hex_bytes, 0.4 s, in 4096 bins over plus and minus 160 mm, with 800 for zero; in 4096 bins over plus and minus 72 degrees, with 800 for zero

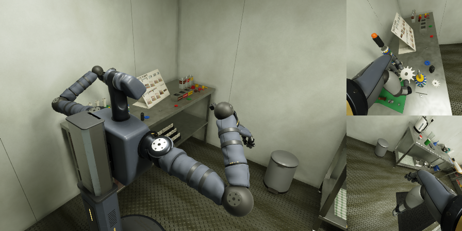R 289 529 742, 0 100 0, 93 0 37, 96, tips 15 -12 123, 21 106 124, 4 106 125, -13 107 122, -28 104 102. L -399 541 1412, 32 94 -4, -14 0 -99, 20, tips 18 -23 107, 17 -70 108, 6 -44 63, -10 -43 56, -22 -42 51. Base. Camera 1613, 1 46 89, 100 -2 0

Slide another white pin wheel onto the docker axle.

8008008008008008000008008008008008008008008008008008008008008008009A17D08B57F68157EEF2B800800800800800800800800800800800800800800800800800800
